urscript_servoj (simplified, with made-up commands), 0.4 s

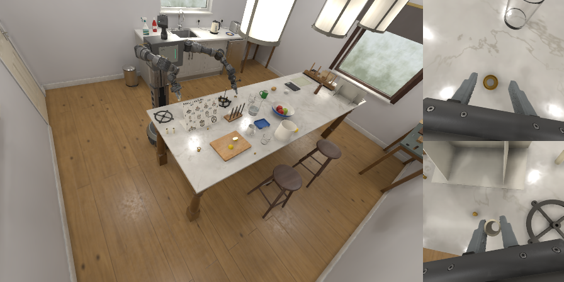R joints 100 -2 -124 129 -70 -42 27, 440 -57 181, 51 13 -85, 25 -97 0, 25. L joints 77 63 -116 58 -35 -11 -38, 544 742 82, 33 40 -86, 77 -64 0, 60. Torso joints 930. Base. Camera 1758 -919 1303, -44 51 -74, 62 77 16
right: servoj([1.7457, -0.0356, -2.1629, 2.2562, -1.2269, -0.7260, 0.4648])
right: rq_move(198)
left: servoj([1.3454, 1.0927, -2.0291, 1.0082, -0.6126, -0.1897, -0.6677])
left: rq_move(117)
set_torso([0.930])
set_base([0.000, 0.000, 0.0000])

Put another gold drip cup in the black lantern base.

right: servoj([1.7457, -0.0345, -2.1624, 2.2556, -1.2261, -0.7255, 0.4628])
right: rq_move(254)
left: servoj([1.3110, 1.0769, -2.0276, 0.9850, -0.5824, -0.1877, -0.6591])
set_base([0.000, 0.000, -0.0001])
